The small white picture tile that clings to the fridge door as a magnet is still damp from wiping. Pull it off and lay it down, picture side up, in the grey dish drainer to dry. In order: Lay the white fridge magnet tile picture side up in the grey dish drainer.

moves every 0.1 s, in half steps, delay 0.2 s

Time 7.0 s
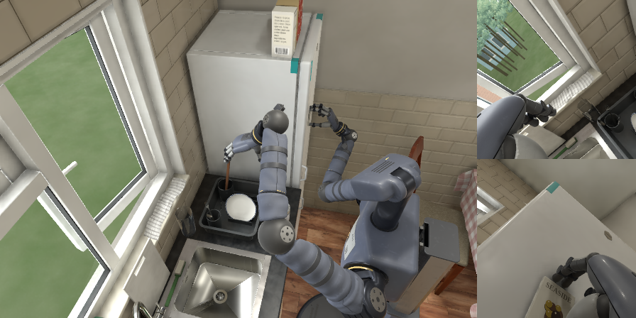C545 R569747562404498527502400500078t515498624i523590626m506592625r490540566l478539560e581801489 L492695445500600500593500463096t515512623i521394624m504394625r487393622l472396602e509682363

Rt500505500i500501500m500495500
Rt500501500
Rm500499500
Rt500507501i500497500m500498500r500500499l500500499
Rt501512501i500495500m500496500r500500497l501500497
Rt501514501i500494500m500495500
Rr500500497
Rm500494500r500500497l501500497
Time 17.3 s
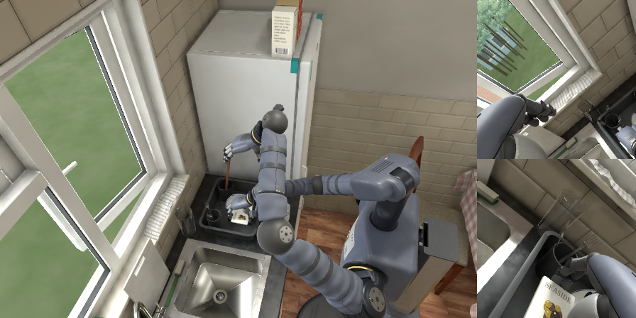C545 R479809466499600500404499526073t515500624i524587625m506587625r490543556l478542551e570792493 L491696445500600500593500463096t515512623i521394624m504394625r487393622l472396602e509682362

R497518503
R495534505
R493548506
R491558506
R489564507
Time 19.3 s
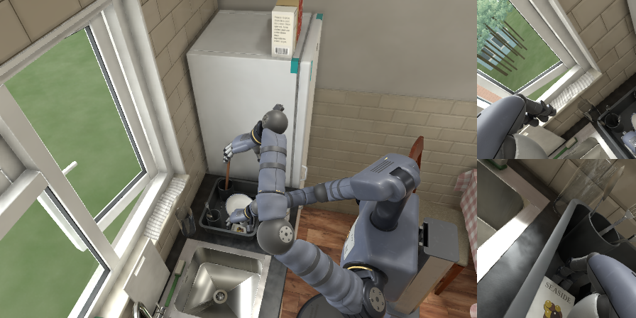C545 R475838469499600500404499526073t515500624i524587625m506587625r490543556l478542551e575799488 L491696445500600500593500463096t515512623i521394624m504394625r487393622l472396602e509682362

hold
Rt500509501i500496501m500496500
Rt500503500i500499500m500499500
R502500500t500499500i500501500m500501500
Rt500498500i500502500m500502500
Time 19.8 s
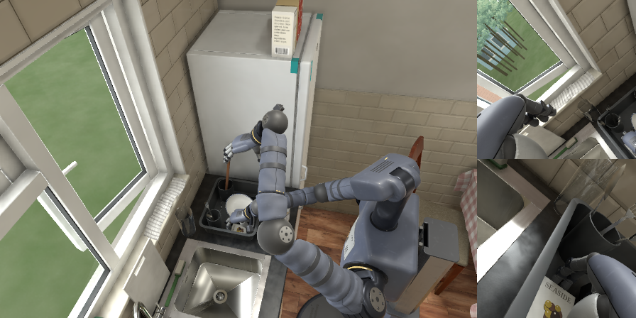C545 R475838469499600500404498526073t515499624i524587626m506587625r490543556l478542551e575799488 L491696445500600500593500463096t515512623i521394624m504394625r487393622l472396602e509682362

R500500500t500497500i500503500m500503500
Rt500496500i500504500m500505500
Rt500496500i500508500m500510500r500499502l500498504
Rt500500501m500511500r500498506l500499503
Rm500509500r500499504l501498506
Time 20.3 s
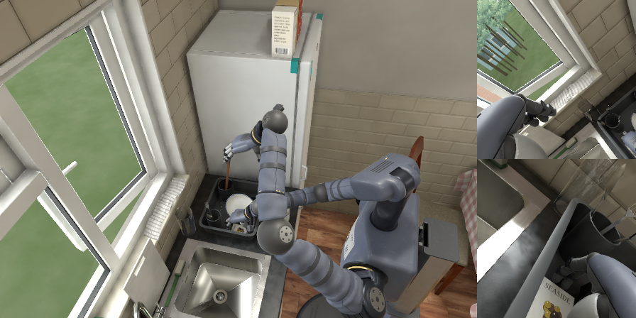C545 R475838469499600500404498526082t515495624i524592626m506592625r490543556l478542551e576799488 L491696445500600500593500463096t515512623i521394624m504394625r487393622l472396602e509682362

Rt500502500m500503500r500499503l501500503
Rt500501500m500499500r500499506l501499505
Rt500505501i499498500m500496500r500499504l500499503
R500498500t500510502i499495501m500493501r500501500l500500499
R500496500t500511502r500500497l501500497
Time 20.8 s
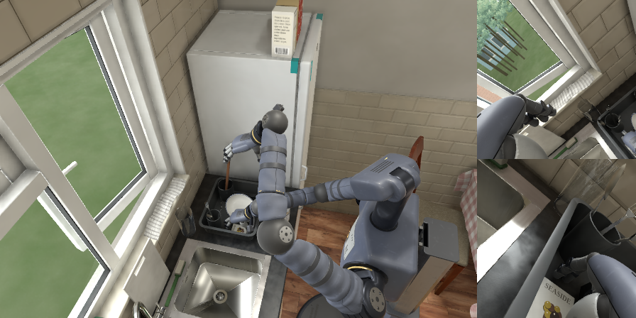C545 R475838469499600500404499526088t515496625i524597626m506600625r490540565l479539559e575799488 L491696445500600500593500463096t515512623i521394624m504394625r487393622l472396602e509682362

R500494500t500497499i500502500m500501500r500500502l501500501
R500488500t500492498m500503499r500499503
R500480500r500500502l500500502
R502464500t500497499r500500501l500500501
R503448497
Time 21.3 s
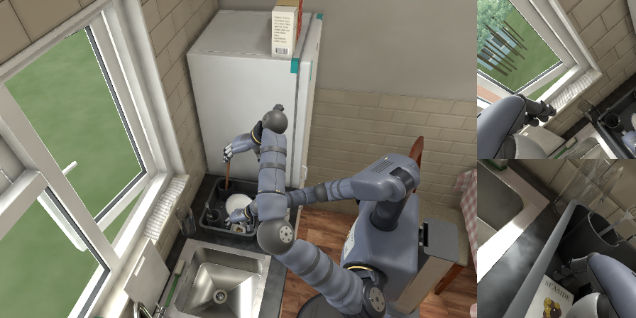C545 R475836469499600500404499526086t515497625i523597626m507597625r490540566l479539559e575799488 L491696445500600500593500463096t515512623i521394624m504394625r487393622l472396602e509682362

R507434496t500501500
R513428493e488480517
R515424492
R517422492
R517422492
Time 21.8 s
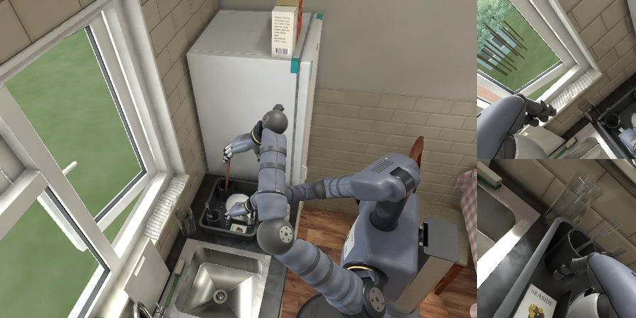C545 R477820468498600500404498526087t515496624i523597626m507598625r490540566l479539560e572794492 L491696445500600500593500463096t515512623i521394624m504394625r487393622l472396602e509682362

R515424492
R513434493
R511446493
R508462498
R504476499
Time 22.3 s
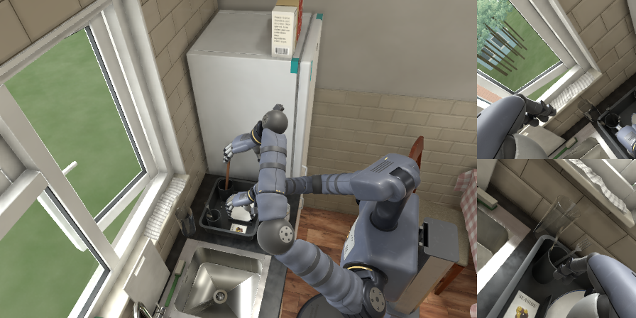C545 R481800466498600500404498526087t515496624i523597626m507598625r490540566l479539560e568789494 L491696445500600500593500463096t515512623i521394624m504394625r487393622l472396602e509682362

R502488500
hold
hold
hold
hold
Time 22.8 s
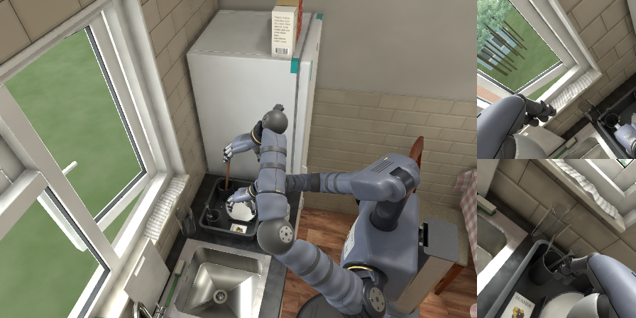C545 R482796465499600500404499526087t515496624i523597626m507598625r490540566l479539560e567788494 L491696445500600500593500463096t515512623i521394624m504394625r487393622l472396602e509682362

hold
hold
hold
hold
hold
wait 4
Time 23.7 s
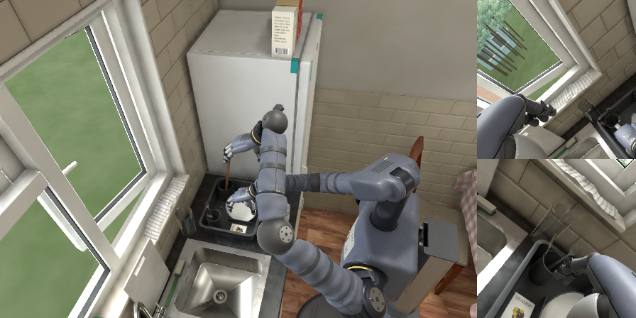C545 R482796465499600500404499526087t515496624i523597626m507598625r490540566l479539560e567788494 L491696445500600500593500463096t515512623i521394624m504394625r487393622l472396602e509682362

hold
hold
hold
hold
hold
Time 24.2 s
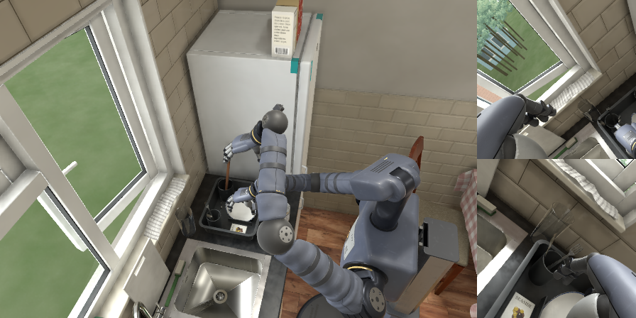C545 R482796465499600500404499526087t515496624i523597626m507598625r490540566l479539560e567788494 L491696445500600500593500463096t515512623i521394624m504394625r487393622l472396602e509682362

done
